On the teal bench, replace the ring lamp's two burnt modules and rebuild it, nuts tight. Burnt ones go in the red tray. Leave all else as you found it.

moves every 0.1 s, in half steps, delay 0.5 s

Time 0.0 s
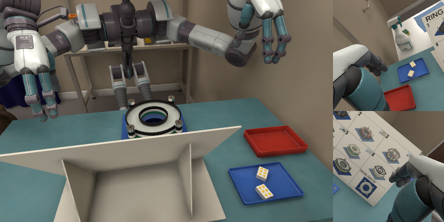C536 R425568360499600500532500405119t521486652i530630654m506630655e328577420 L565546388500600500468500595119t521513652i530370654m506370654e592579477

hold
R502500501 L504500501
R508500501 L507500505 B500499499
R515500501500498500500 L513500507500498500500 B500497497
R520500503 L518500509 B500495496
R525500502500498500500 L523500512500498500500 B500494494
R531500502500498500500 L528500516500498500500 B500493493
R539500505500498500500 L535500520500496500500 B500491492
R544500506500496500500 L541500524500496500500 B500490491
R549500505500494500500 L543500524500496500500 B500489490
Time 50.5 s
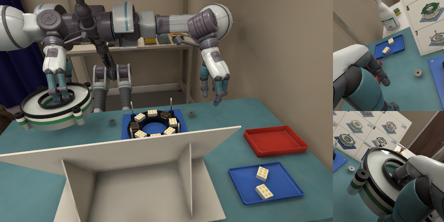C536 R411588398502599485513485402048t521524653i534592655m509592654e292538417 L539592397499600499453500588024t522473654i523411655m508446593e574555527

L410544507503472500500e467544396
L441556504501476499500e476524433
L472554503501482499500e487516468
L490536504
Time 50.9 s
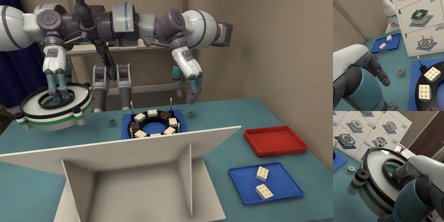C536 R411588398502599485513485402048t521524653i534592655m509592654e292538417 L516592399500600498435501576024t522473654i523411655m508446593e573567508

hold
hold
L500500500
L500502500
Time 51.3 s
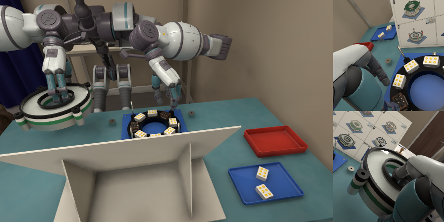C536 R411588398502599485513485402048t521524653i534592655m509592654e292538417 L501602400500600499422501562024t522473654i523411655m508446593e567576488

L500516503
L500530503501500501500
L500530503
L501518501t500496500i500503500
L501510501t500493500i500506500
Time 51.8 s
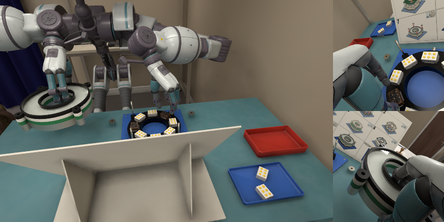C536 R411588398502599485513485402048t521524653i534592655m509592654e292538417 L500604401500600499421500561024t522473654i523411655m508446593e566578487

L500506500i500507500
Lt500494500i501507500
Lt500497499i501505499
Lt500492498i501509498m500500498
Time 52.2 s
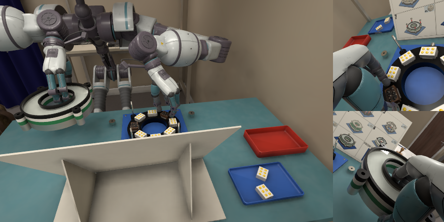C536 R411588398502599485513485402048t521524653i534592655m509592654e292538417 L500609401499600500421499561024t522473654i523411655m508446593e566579488

Lt501487496i502514496m500501496
L499502501t501484496i502515496
Li502516496m500500496
Lm500500496
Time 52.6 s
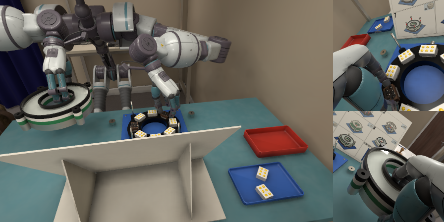C536 R411588398502599485513485402048t521524653i534592655m509592654e292538417 L500611401500600500421500561018t522468654i522415656m508446593e566580489

Lm500500496
L500498500m500500496
L500482500
L507464498m500500496
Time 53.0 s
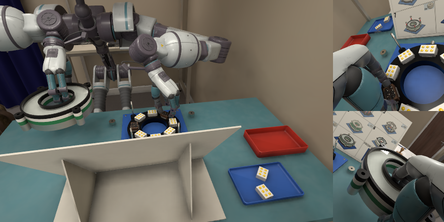C536 R411588398502599485513485402048t521524653i534592655m509592654e292538417 L500611401500600500421500561015t521467653i523416655m509447589e566580489

L534456488500498500500
L565460476m500499497
L584474467500498500500e518470539
L593492464500498500500e515472539
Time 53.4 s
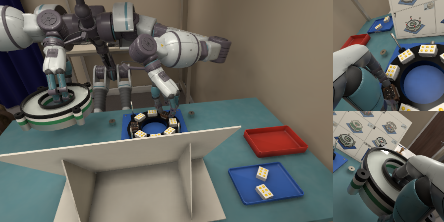C536 R411588398502599485513485402048t521524653i534592655m509592654e292538417 L500611401500600500421500561016t521467653i523417655m509446585e566580489

L597498463m500499499
L597500463497496500500
Rt502535491 L597500463
L597500463
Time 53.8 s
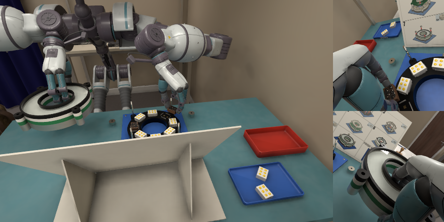C536 R411588398502599485513485402048t521524653i534592655m509592654e292538417 L507603398500600500420500560016t521467653i523417655m509446581e567576491

L597500463499498499500
L597500463
L597500463497496497500e503492508
L597500463
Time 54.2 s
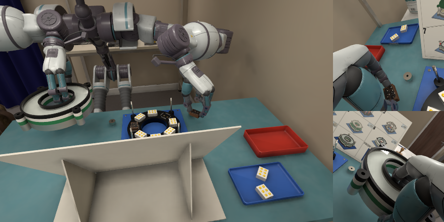C536 R411588398502599485513485402048t521524653i534592655m509592654e292538417 L528601390499600501419499559017t521467653i523417655m509444579e570572498

L597498463
L596502462497498500500
L596506462497496500500
L590510465
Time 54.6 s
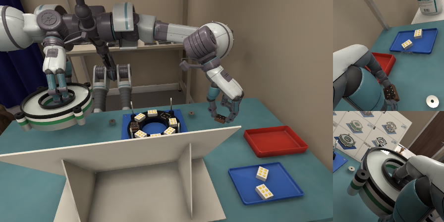C536 R411588398502599485513485402048t520524653i534591655m509592654e292538417 L551601380499600501418499557017t521467653i523417655m509444579e571571501

L566522475
L539532485497498497500
L517524494
hold
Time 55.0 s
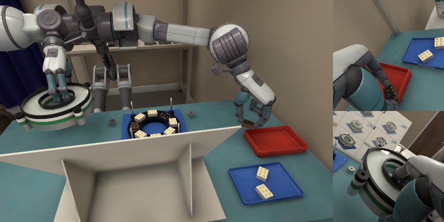C536 R411588398502599485513485402048t520524653i534591655m509592654e292538417 L572601372499600500417499555017t521467653i523417655m509444579e571571499

hold
L497500500t502485496
Rt504535491
hold
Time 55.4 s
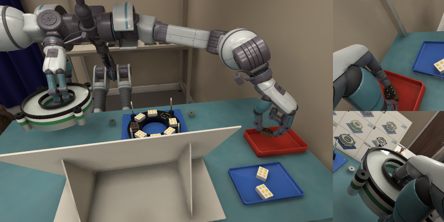C536 R411588398502599485513485402048t520524653i534591655m509592654e292538417 L584606367499600500416499554017t521467653i523417655m509444579e569573496

L500510500
L503528500e501500504
L504538499501502499500e501498504
L503534500e500504503
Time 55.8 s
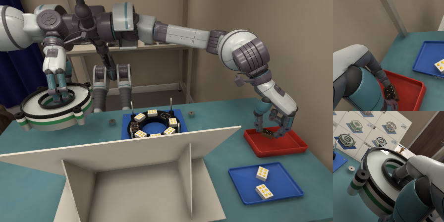C536 R411588398502599485513485402048t520524653i534591655m509592654e292538417 L585607367499600499416500554016t521467653i523417655m509444579e569573496

L500526500
L499522501
L500514500t501492499i501508499
Lt501500500i500501500
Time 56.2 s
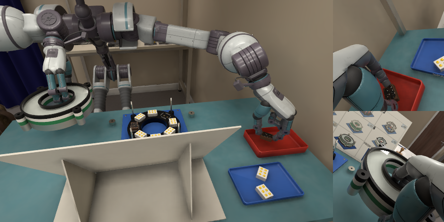C536 R411588398502599485513485402048t521524653i534591655m509592654e292538417 L585610367499600499416500554016t521467653i523417655m509444579e570573497

L500500500500502500500t500501500i500499500
hold
Lt500500499i500499500
Lt500501500i500499500
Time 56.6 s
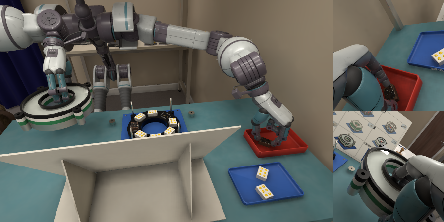C536 R411588398502599485513485402048t521524653i534591655m509592654e292538417 L585616367500600500416500555016t521467653i523417655m509444579e570575497

Lt500504500i500495500
Lt500504500i499495500
Lt500502500i499495500
L500484500i499497500
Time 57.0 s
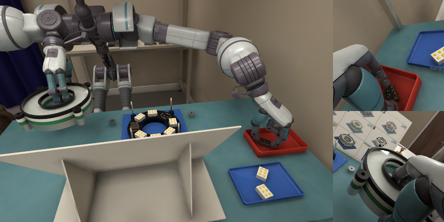C536 R411588398502599485513485402048t521524653i534591655m509592654e292538417 L585617367500600500417500556020t522470653i522415655m509444579e570575497

L500456500500502500500i500498499
L491440480500512500500i500500499m500501505
L476446447500526500500i500502500m500502509
L465462419500534500500m500502509
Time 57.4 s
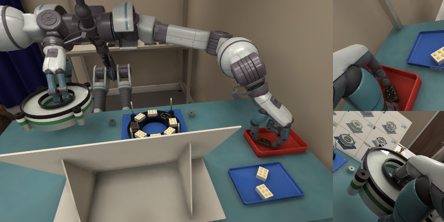C536 R411588398502599485513485402048t521524653i534591655m509592654e292538417 L585617367500600500417500556025t521473653i522411655m509444579e570575497

L460476409500536500500m500500508e473508427
L460486406497536500500m500499504e470504424
L460488406497536500500m500500503
L459492407499536499500m500500502
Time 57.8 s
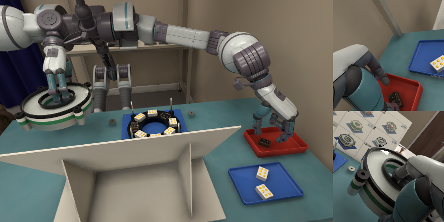C536 R411588398502599485513485402048t521524653i534591655m509592654e292538417 L585609365500600500419500559026t521473653i522409654m509445580e569574495

L457492406499536499500
Rt505535491i498481496m499482494 L463498414497532500500m500499501
L472502434497526500500
L484504459497516500500
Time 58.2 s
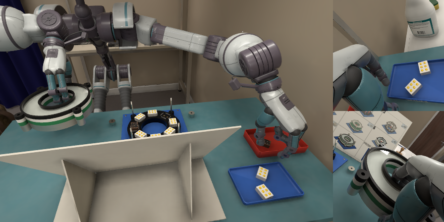C536 R411588398502599485513485402048t521524653i534591655m509592654e292538417 L576603343500600500440500580024t521473653i522411655m509446591e563576479

L493502485
L500500497499502499500
L501498501
hold
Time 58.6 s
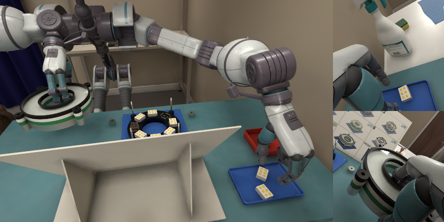C536 R411588398502599485513485402048t521524653i534591655m509592654e292538417 L568602326499600500460499592024t521473653i522411655m509446592e553577461

L496508510503500503500
L492522526510500504500e509498511
L491534533514498505500
L492542531514498505500
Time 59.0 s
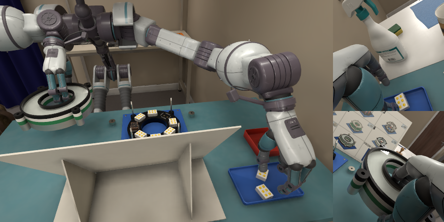C536 R411588398502599485513485402048t522524653i533591655m509592654e292538417 L566602321500600500467500594024t521473653i522411655m509446593e550577456

L495542520510500504500
L497532509
L497518506
L492512514
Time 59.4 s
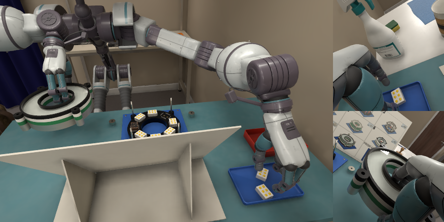C536 R411588398502599485513485402048t522524653i533591655m509592654e292538417 L564606324498600505467495594024t521473653i522411655m509446593e550577457

L489512520
L490514521
Rt503535490 L493512519i500502500
L495510511
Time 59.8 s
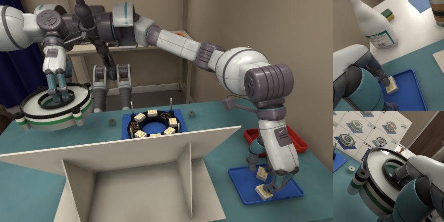C536 R411588398502599485513485402048t522524653i533591655m509592654e292538417 L563612328496599509467490594024t521473653i522411655m509446593e551579459

L497504506
L499494504i500502500
L503490494500500500500i500502500
L508490480491500497500i500501500
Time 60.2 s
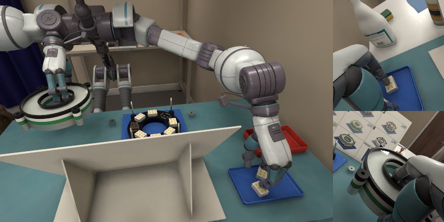C536 R411588398502599485513485402048t522524653i533591655m509592654e292538417 L561612331496600508467491594025t521473653i522410655m509446593e554580463

L512494470487500496500i500499500
L514498469486500495500i500499500
L511500474489500495500
hold
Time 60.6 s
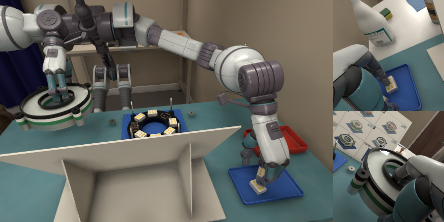C536 R411588398502599485513485402047t522524653i533592655m509592654e292538417 L561612333496599510467490594024t521473653i522411655m509446593e554580464

Rt502535491
L501498501497500500500
hold
L499500501
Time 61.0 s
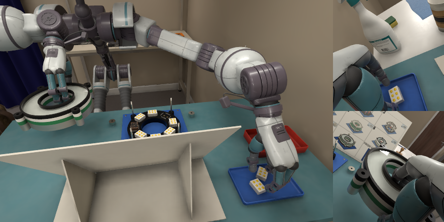C536 R411588398502599485513485402047t522524653i533592655m509592654e292538417 L564611326499600501467499594024t521473653i522411655m509446593e553580462

hold
L499508501
L496522501503500500500
L494528503e501504501
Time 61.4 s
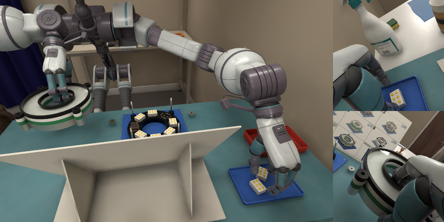C536 R411588398502599485513485402047t521524653i533592655m509592654e292538417 L564611325500600499467501594024t521473653i522411655m509445593e553581462

L496524501
L500514500t500497500i500504500
L500508500t500495500i501506500
hold
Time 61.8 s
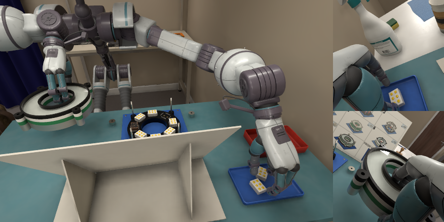C536 R411588398502599485513485402047t521524653i533591655m509592654e292538417 L564612325500600499467501594024t521473653i522411655m509445593e553581463

Lt500496500i501506500
Lt500498499i500504499
Lt501493499i501509498m500500497
Lt501488497i502513496m500501496
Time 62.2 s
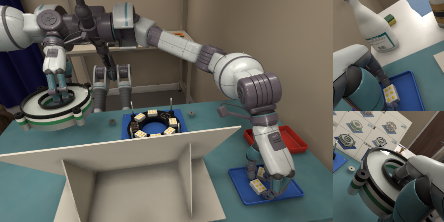C536 R411588398502599485513485402047t521524653i533591655m509592654e292538417 L563617325500600500467500594022t522472653i522413655m509446593e553582463

Lt501486497i502513497
Lt501485497i502514497m500500496
Lm500500496
Lt501486497m500500496
L499492501m500500496
L496474504
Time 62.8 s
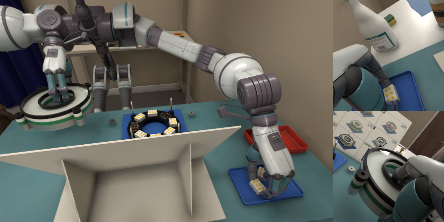C536 R411588398502599485513485402047t521524653i533591655m509592654e292538417 L563617325500600500467500594017t522469653i523417655m509446590e553582463

L481464523500494497500m500500496
L457466550500488494500
L440476570500484494500m500499497
L433484577500482494500e531492555
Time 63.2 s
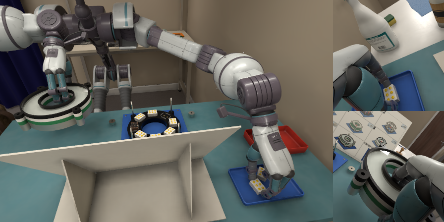C536 R411588398502599485513485402047t521524653i533591655m509592654e292538417 L563617325500600500467500594016t521468653i523417655m509446586e553582463

L431490580503482494500e525490546
L431492580503482494500e519492538
L429492579503482494500e516494532
L431490580503482494500e512494525
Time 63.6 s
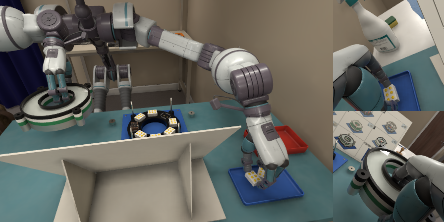C536 R411588398502599485513485402047t521524653i533591655m509592654e292538417 L560612328501600500464501593016t521468653i523417655m509446582e556581467

L431490580504482496500e507496515
L431490580504482496500e504496510
L429492579503482494500e500498500
L429490579503482494500
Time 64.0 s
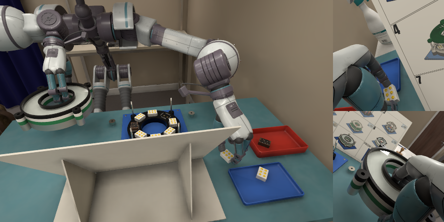C536 R411588398502599485513485402047t521524653i533591655m509592654e292538417 L544608347507600499451504587017t521468653i523417655m509445580e562580479

L431490580506482494500
L431490580506482494500
L440492567503484494500
L456494546504488496500e494488477
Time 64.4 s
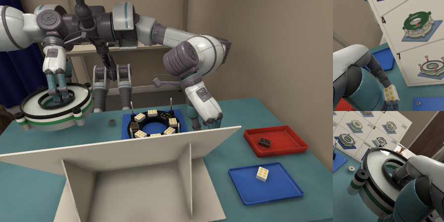C536 R411588398502599485513485402047t521524653i533591655m509592654e292538417 L529606365511599500440506579017t521468653i523417655m509445580e565579484

L468496533504492499500e500458483
L474496530504492499500e504436487
L474496530503492497500t503486497m500499499e505428489
L474498530501492499500e501428490
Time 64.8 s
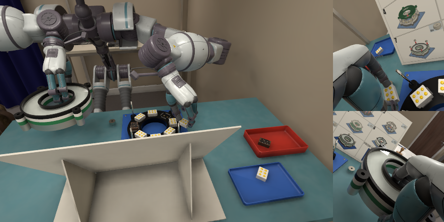C536 R411588398502599485513485402047t521524653i533591655m509592654e292538417 L515604382515599502430509571017t521468653i523417655m509445580e564580482

L469506534501492499500e496430487
L470514537501492499500e494432486
L478518529501494499500e491452486
L490516513e494482492
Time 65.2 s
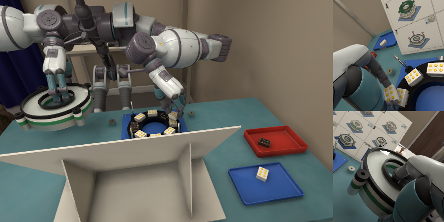C536 R411588398502599485513485402047t521524653i533591655m509592654e292538417 L508604390517598504426511566017t521468653i523417655m509445580e564572479

L497512503
hold
hold
hold
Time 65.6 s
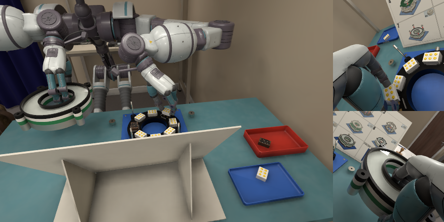C536 R411588398502599485513485402047t521524653i533591655m509592654e292538417 L501605398520598505422512561018t523468653i523418655m509444579e563557477

hold
hold
L501506501503500497500
L501510504506502497500
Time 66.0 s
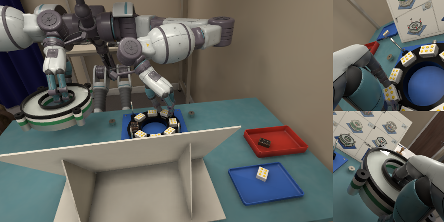C536 R411588398502599485513485402047t521524653i533591655m509592654e292538417 L499608400520598506421512560018t523468653i523418655m509444579e563555476

L500508503
L499504501
L494502500
L494502500497500506500
L500504500493500516500
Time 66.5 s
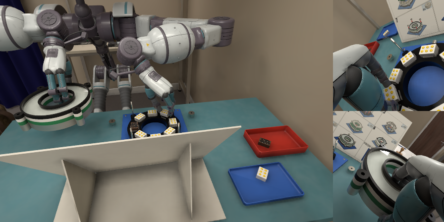C536 R411588398502599485513485402047t521524653i533591655m509592654e292538417 L499608400520598506421512560018t523468653i523418655m509444579e563555476

L507504504491500524500
L511504505489500528500
L511504505489500526500t501490498i501511498
L506502503493502516500t500496499i500504499
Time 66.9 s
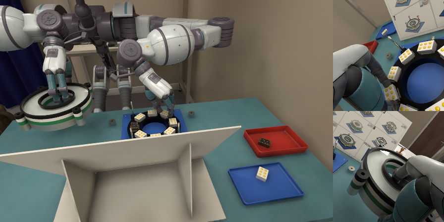C536 R411588398502599485513485402047t521524653i533591655m509592654e292538417 L499610400521597509421512561018t523468653i523418655m509444579e563556475

Lt499500500i500499500
L500502500499502501500t499501500
Li500499500
Lt500501500i500499500
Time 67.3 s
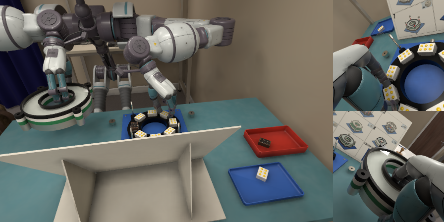C536 R411588398502599485513485402047t521524653i533591655m509592654e292538417 L500611401506600503420503560017t522468653i523417655m509444579e567557485

Lt500503500i500496500
Lt500504500i499495500
Li499494500
L500496500t500501500i499495500
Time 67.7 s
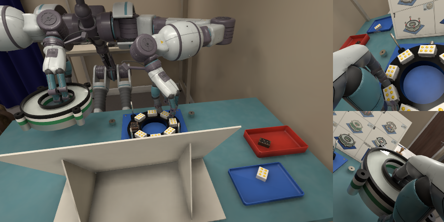C536 R411588398502599485513485402047t521524653i533591655m509592654e292538417 L500611401499600500421499561019t522469653i523416655m509444579e569558490

L496472499500504500500t500499500i499496500
L489450495500512500500i500499500m500500501
L466456481500528500500i500501500m500501506e494480486
L441474466500544500500i500502500m500500507
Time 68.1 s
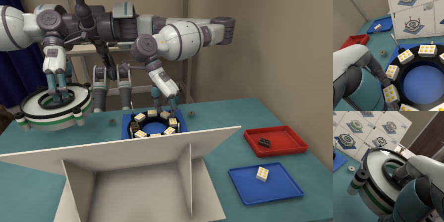C536 R411588398502599485513485402047t521524653i533591655m509592654e292538417 L500611401499600499421500562024t521473653i522413655m509444579e569558491

L427488457500552500500m500500507
L426500459500554500500m500500507
L427502457499554501500m500500503
L429502459499552501500m500500503e488496466
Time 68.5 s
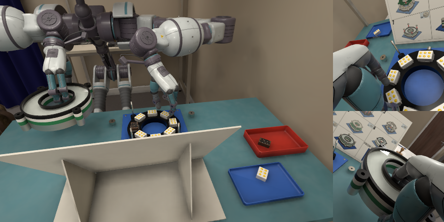C536 R411588398502599485513485402047t521524653i533591655m509592654e292538417 L498604400499600499426500567026t521473653i522409655m509444579e569556490

Re500502500 L437510464499546501500m500500502
L451514473499536501500
L473510485497522503500m500500502
L491508497
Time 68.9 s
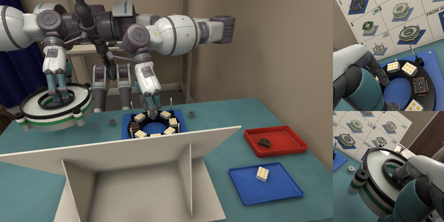C536 R411588398502599485513485402047t521524653i533591655m509592654e292538417 L483602391500600500456500590025t521473653i522411655m509445589e566555483

Lm500501502
hold
L500502500
L501516501
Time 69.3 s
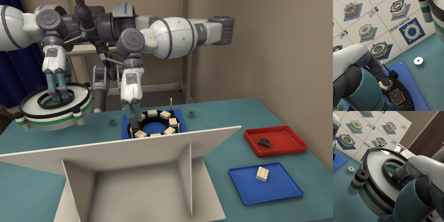C536 R411588398502599485513485402048t521524653i533591655m509592654e292538417 L471604384501600500485500599025t521473653i522411655m509445591e563554476

L503530503
L503528503
L501520501t500498500i500502500
L499512501t500495500i501506500
